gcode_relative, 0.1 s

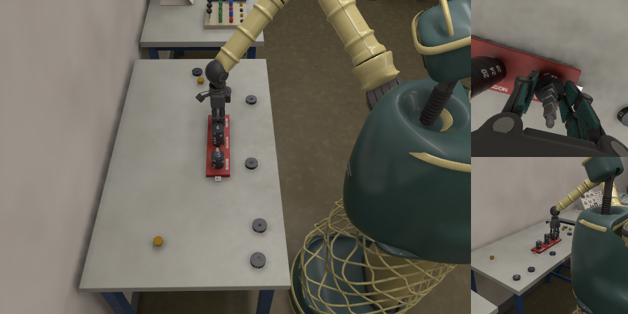R 663 -343 50, 0 0 -100, 9 -100 0, 48. Base. Camera 509 769 1153, 5 -64 -77, -100 -8 1

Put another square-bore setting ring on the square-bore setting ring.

G91 G1 X0.0 Y0.0 Z0.0 A0.0 B0.0 C0.0 S38.1
